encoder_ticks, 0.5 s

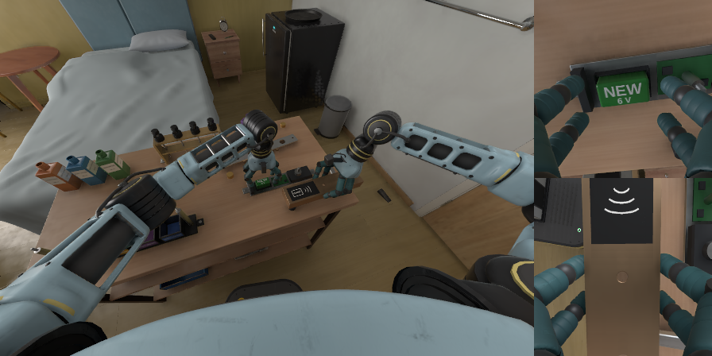R joints 62 75 -71 117 -81 75 -152, 396 -235 98, -7 37 -93, 98 18 0, 52, tips 18 -34 130, 19 33 131, -19 33 131, -19 -34 131. L joints 62 1 -68 71 -124 98 -26, 482 -45 55, 0 0 -100, 3 -100 0, 62, tips 19 39 131, 19 -40 131, -19 -39 131, -19 40 132. Torso joints 680. Base. Camera 125 -12 569, 57 -8 -82, -14 -99 0
2752,2896,1242,3375,1129,2903,313,52,18,-34,130,19,33,131,-19,33,131,-19,-34,131,2751,2056,1271,2853,640,3167,1749,62,19,39,131,19,-40,131,-19,-39,131,-19,40,132,680,0,0,2048

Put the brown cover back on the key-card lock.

2752,2896,1242,3375,1130,2904,313,37,18,-13,125,20,1,120,-18,0,119,-18,-1,121,2780,2064,1228,2852,681,3142,1464,45,19,29,131,19,-31,131,-19,-30,131,-19,33,132,680,0,0,2048
